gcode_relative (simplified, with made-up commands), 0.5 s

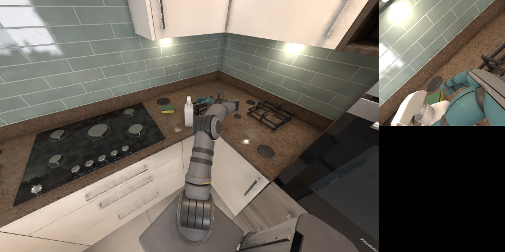R 428 -440 191, 72 68 -14, 65 -73 -23, 74, tips 13 -4 105, 18 83 106, 3 83 105. Base. Head -47 43. Camera -4 97 620, 50 -53 -68, -73 -68 0

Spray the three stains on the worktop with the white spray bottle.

G91 G1 X26.3 Y25.8 Z-6.2 A0.0 B0.0 C0.0 S74.4
